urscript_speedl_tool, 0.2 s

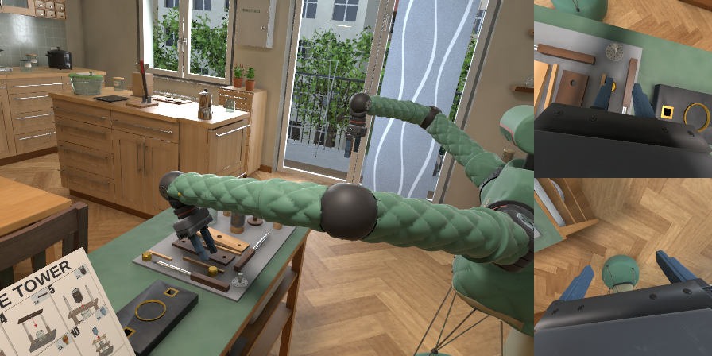R 405 400 1495, 0 100 0, 51 0 86, 110. L -110 567 881, 51 83 -22, -40 0 -92, 34. Base. Camera 660, 3 35 94, 100 -10 0

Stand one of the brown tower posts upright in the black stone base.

speedl(in_tool([0.000, 0.000, 0.000, 0.00, 0.00, 0.00]), a=5) # right
rq_move(0) # right
speedl(in_tool([-0.132, 0.076, 0.018, 0.01, 0.28, -0.04]), a=5) # left
rq_move(176) # left
set_base([0.000, 0.000, 0.00])
